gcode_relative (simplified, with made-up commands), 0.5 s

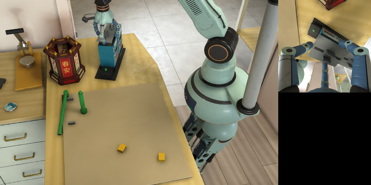R 445 -311 202, -1 0 -100, -33 -94 0, 80, tips 0 -43 146, 43 26 147, -43 26 146. Base. Camera 524 940 1046, -14 -70 -70, -98 19 1

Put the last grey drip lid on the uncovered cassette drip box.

G91 G1 X-2.6 Y-2.1 Z-20.4 A0.0 B0.0 C0.0 S64.5
